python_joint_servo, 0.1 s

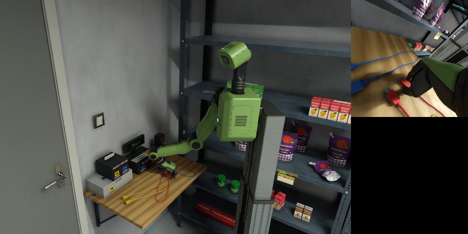R joints 21 9 53 -111 170, 376 -289 15, 0 -5 -100, -100 -8 1, 17, tips 15 29 125, 21 62 126, 4 60 125, -12 61 122. Torso joints 892. Base. Camera 382 1212 1057, -2 -93 -38, -100 2 1
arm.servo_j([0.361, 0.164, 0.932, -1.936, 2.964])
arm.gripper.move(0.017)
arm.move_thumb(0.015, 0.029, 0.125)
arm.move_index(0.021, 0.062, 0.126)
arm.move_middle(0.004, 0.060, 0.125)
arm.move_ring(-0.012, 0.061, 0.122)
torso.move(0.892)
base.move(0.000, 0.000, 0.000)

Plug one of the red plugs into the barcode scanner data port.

arm.servo_j([0.363, 0.164, 0.922, -1.932, 2.963])
arm.gripper.move(0.001)
arm.move_thumb(0.015, 0.030, 0.125)
arm.move_index(0.021, 0.061, 0.126)
arm.move_middle(0.004, 0.055, 0.125)
arm.move_ring(-0.012, 0.056, 0.122)
